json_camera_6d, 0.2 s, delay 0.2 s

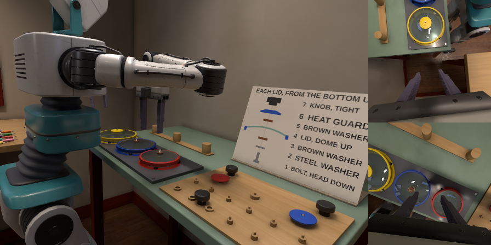R -128 23 907, -5 98 21, 81 16 -56, 74. L -460 -92 1259, 7 100 7, -74 10 -67, 60. Base. Camera 308, 4 -98 -19
{"right": {"position": [-0.128, 0.023, 0.907], "rotation": [0.580, -0.139, 0.803, 0.813, 0.162, -0.559], "gripper": 0.074}, "left": {"position": [-0.460, -0.092, 1.259], "rotation": [0.672, 0.000, -0.740, -0.737, 0.098, -0.669], "gripper": 0.060}, "base": [0.000, 0.000, 0.000]}

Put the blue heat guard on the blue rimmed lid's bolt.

{"right": {"position": [-0.057, 0.041, 0.834], "rotation": [0.597, -0.129, 0.792, 0.801, 0.160, -0.578], "gripper": 0.074}, "left": {"position": [-0.460, -0.092, 1.259], "rotation": [0.672, 0.002, -0.740, -0.737, 0.098, -0.669], "gripper": 0.060}, "base": [0.000, 0.000, 0.000]}
